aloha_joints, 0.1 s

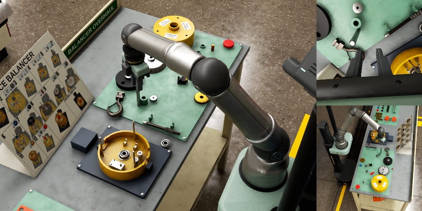R joints -40 32 -63 96 29 72 94, 539 -48 1084, -1 0 -100, -84 55 0, 24. Torso joints 526. Camera -28 951 2236, 29 -60 -74, -91 -42 -1
[-0.690, 0.552, -1.099, 1.668, 0.511, 1.249, 1.633, 0.22, 0.526]

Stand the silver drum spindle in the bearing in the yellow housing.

[-0.595, 0.588, -1.069, 1.606, 0.530, 1.273, 1.577, 0.22, 0.526]
